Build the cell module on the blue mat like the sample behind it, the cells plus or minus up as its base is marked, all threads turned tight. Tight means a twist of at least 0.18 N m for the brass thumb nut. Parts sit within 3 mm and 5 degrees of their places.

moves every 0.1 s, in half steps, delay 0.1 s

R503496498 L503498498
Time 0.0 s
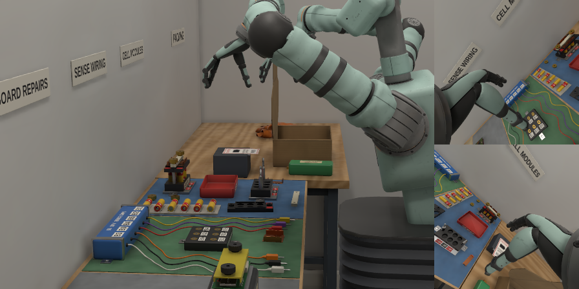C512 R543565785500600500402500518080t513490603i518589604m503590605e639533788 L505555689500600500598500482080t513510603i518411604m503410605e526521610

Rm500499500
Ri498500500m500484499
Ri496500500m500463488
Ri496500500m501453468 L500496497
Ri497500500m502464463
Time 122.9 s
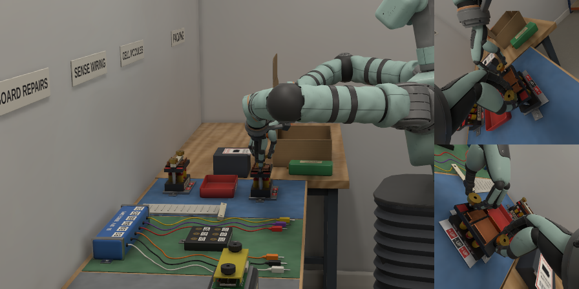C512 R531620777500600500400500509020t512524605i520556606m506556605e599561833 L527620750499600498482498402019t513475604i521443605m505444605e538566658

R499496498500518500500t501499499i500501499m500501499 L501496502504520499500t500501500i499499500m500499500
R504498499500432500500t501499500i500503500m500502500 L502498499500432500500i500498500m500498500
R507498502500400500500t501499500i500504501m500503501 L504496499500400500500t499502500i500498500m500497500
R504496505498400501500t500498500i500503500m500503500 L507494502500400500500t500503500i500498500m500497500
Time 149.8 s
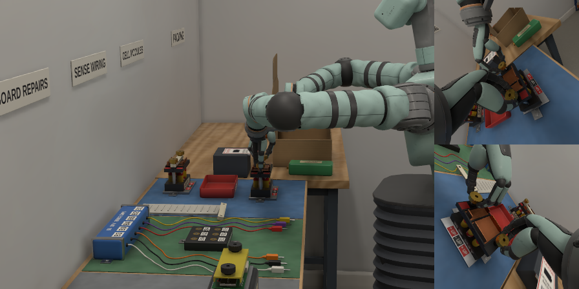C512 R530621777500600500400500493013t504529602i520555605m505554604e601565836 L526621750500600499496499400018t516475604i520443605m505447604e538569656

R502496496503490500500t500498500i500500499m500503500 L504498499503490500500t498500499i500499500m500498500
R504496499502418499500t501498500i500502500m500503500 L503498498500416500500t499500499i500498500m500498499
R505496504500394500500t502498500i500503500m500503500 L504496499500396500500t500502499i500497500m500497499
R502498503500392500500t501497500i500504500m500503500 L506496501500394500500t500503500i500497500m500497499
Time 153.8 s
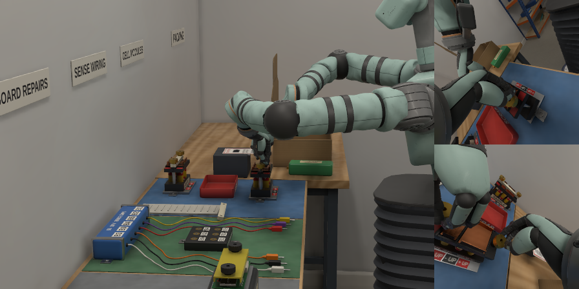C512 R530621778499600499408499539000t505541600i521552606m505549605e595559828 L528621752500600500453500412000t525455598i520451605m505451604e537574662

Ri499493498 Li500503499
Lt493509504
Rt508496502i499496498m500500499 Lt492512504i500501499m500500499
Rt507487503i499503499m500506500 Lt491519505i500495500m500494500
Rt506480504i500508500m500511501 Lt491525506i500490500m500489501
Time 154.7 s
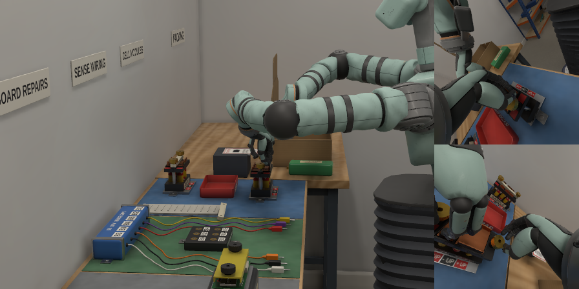C512 R530621778499600498408499539021t506527602i521560605m505560606e595559828 L529621752500600500453500412008t524461599i520440605m506440605e537574663

Rt507490501 Lt483540504
Rt501503500 L484506492500500500500t481541502
Rt498508500 Lt483525498
L503496500t500493500
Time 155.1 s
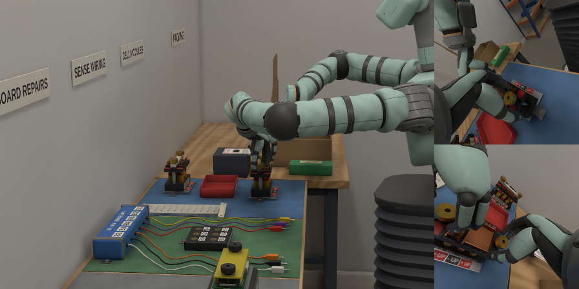C512 R530621777499600499408500538035t514512604i520561605m505560606e595559828 L527622751500600501453501412047t507500604i520439605m506440605e537574663

Lt506482502
Lt508481502
Lt505489500
hold
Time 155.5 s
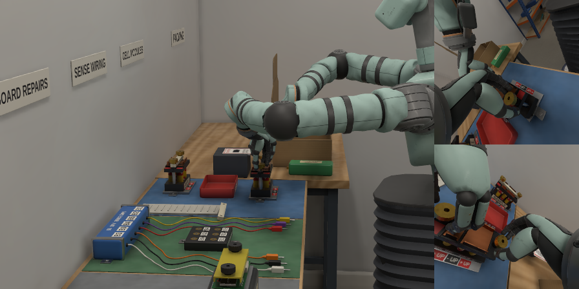C512 R530621777499600499408499539031t513517604i520561605m505560606e595559828 L528621751500600501453501412033t511486605i520439605m506440605e537574662

hold
R500498500502500499500
R500498500502498499500 L503498500
hold
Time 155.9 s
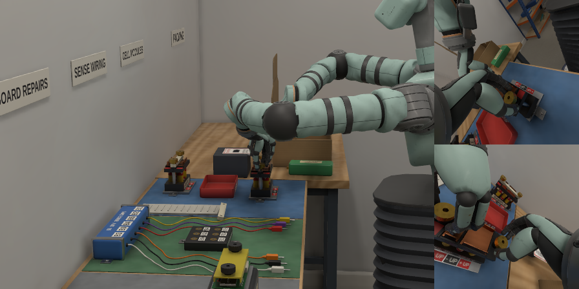C512 R530621777500600500408500538030t513518604i520561605m505560606e595559828 L527621751500600501453501412030t512482604i520439605m506440605e537574662

hold
R505498496500454500500 L499496498498454501500
R506498495500408500500 L496496495498406501500
R506496498500394500500 L500496497500394500500
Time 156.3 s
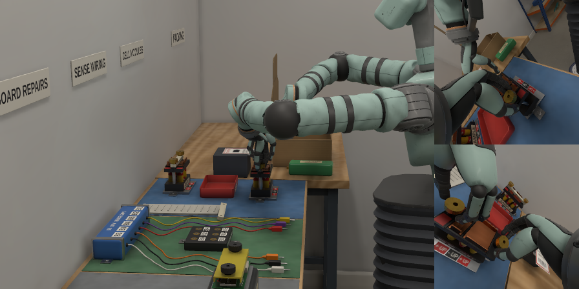C512 R530622776500600500400500505030t513518604i520561605m505560606e599562834 L526622750500600499486499401030t512482604i520439605m506439605e538569657

R506496501500394500500t500502500i500498500m500497500 L504496499502396499500t500499500i500501500m500502500
R501496502498394501500t500504500i500496500m500495500 L503496500500398500500t500496500i500504500m500505500
R498496501497398500500t500506500i500494500m500494500 L501496504501400502500t500495500i500506500m500505500
R497496500496434501500t500509500m500494500 L498496504504432502500t500490500i500507500m500505500
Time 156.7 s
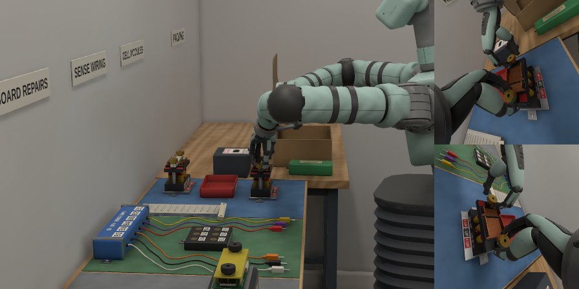C512 R531621777501600502421501439025t513520604i520558605m505557606e603567838 L527621750501600499552499414026t513480604i520442605m506442605e538563657

R500496500497478502500t500504500i500495500m500494500 L498496501503476500500t500496500i500504500m500505500
R503496498500500503500t500501499i499499500m500498499 L502496499500500500500t500501500i500505500m500505500
R503496498500510500500t501511496i499495498m500495497 L502496499498510501500t501492498i500503499m500503499
R502498499500536500500t502521493i498491497m500491495 L503498498498536501500t502482494i499508497m499506496
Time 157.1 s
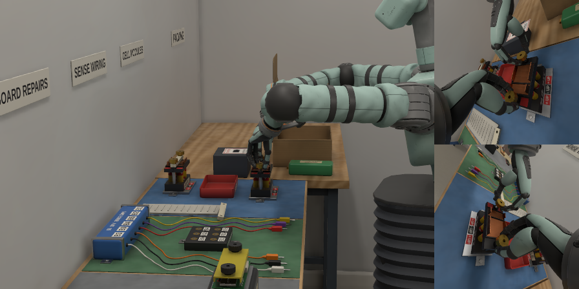C512 R530621777500600500432500426020t512522605i520555605m505554606e603570838 L527621751500600501566500425020t513479605i520446606m506447606e538563660

R504496499500568500500t503525490i498489496m499489494 L505498496500568500500t503473490i498512496m499510495
R504496499500580500500t505524491m499489495 L503496498500580500500
R503496498500580500500i498488497m499488495 L502496499500578500500t500476491i498513496m500512495
R502494499500574500500t511522492i498488496 L500496500500574500500t496478492i498514495
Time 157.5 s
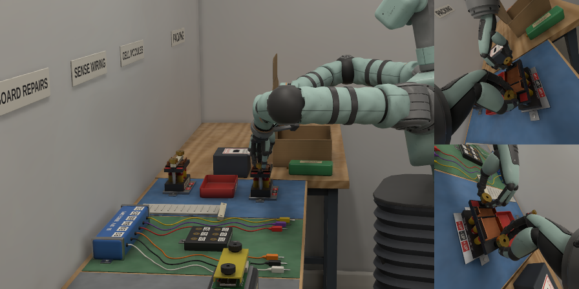C512 R530622777500600500404500474013t506526603i520554605m505550604e602563837 L527621750500600500517500401015t520474604i520445606m504448605e538564656

R504494495500566500500t512522492i498488496m500492497 L503496500501568502500i498515495m500510496
R504494495500560500500 L504496499501560502500t490478491m500508496
R504494495500554500500 L504496499500554500500t487478491m501506497
R502494493500546500500t514522491 L507496500500548500500
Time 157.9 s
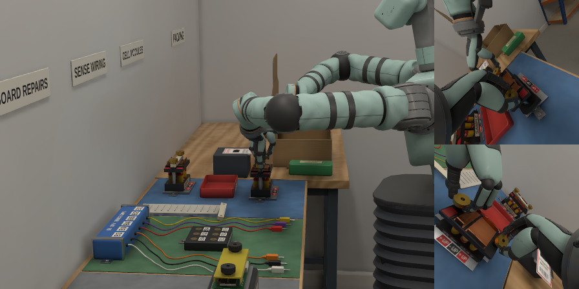C512 R530622777500600500402500519011t505527603i520553605m505548603e598559831 L526621751500600500472500404014t519474604i519444606m504452603e537570659

R502494493500540500500 L509496498500542500500
R503494490500526500500t516522491i498489496m500497498 L509496498500528500500t490477490i498517494m500503498
Rm500497499 L508496497
Rt517521491 Lt488477490i498516494m501502499
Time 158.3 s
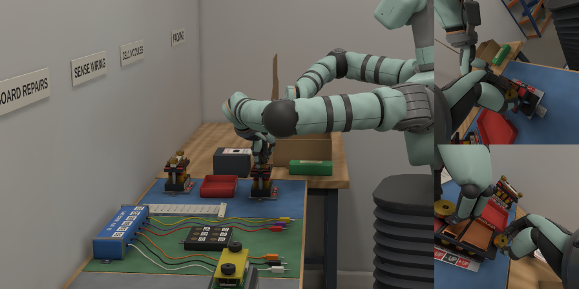C512 R530622778499600500407499538008t505528602i519552604m505546603e595558828 L526621751501600500454501411013t520475604i520445606m504453603e537572662

Rt518521491
R502496496500500500500i499489496 L502496496500500500500t487477490
Rt519521491
Rm500498499 L505496496
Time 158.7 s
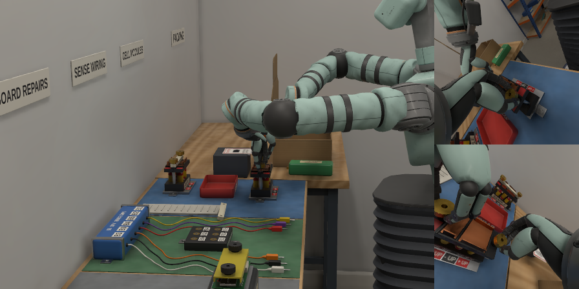C512 R531622778499600500407499538007t507529602i520552604m505545603e595558828 L526621751501600500454501411014t519474604i520444606m505452603e537572662

Ri498488496
Ri498488495 Lt497480492i497519494m500504499
Rm499500500 Lt511485495i497516495m500507497
Rm500497498
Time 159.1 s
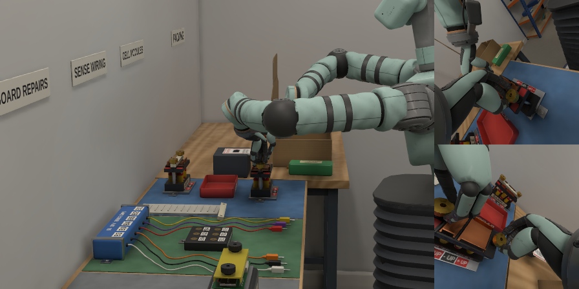C512 R531622779499600500407499538007t509529603i520552604m505544602e595558828 L526621752501600501454501411000t502463599i521446605m505455603e537572663

Lt512487496i497516495m500507497
Rt511516494i498491497m500498499 Lm499507497
Rt505505499i499497499m500501501 Lt511494498i498511496m499502498
Rt500499500i500501500m500503501 Lt508508502i499501498m500491501
Rt501499500i500501500m500504501 Lt506518503i500494499m500484502
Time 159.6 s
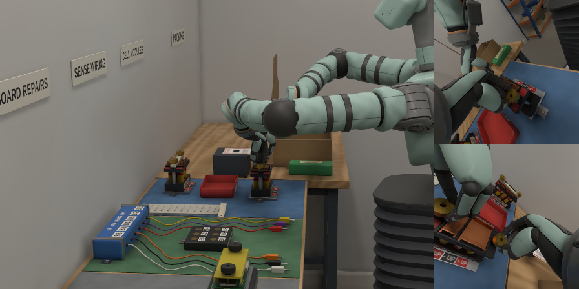C512 R530622779499600500407499538006t508528603i520552604m505542601e595558828 L526621752501600501454501411000t503463600i520446606m505455604e537572663

Rt502499500i500502500m500504501 Lt507519504i500494500m501484503
Rt503498500i500503500m500504501 Lt510517503i500495500m500488501
Rt504495500i500506500m500509501 Lt507508502m500496500
Rt506492501i500508501m500513502 Lt503501501i500499500m500500499
